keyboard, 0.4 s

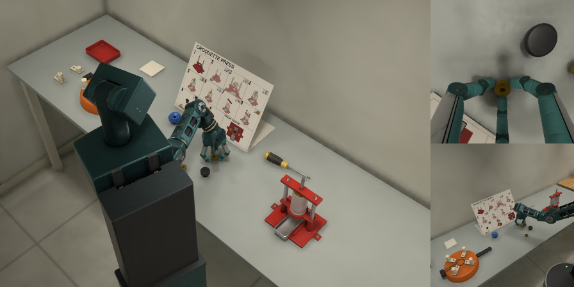R -23 1519 1342, 0 100 0, -92 0 38, 32, tips 0 -24 152, 21 12 152, -21 12 152. Base. Camera 1537, -1 73 68, 100 1 0

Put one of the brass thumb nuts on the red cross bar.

> x22 thumb 0 7 0 index -1 -1 1 middle 4 -2 0
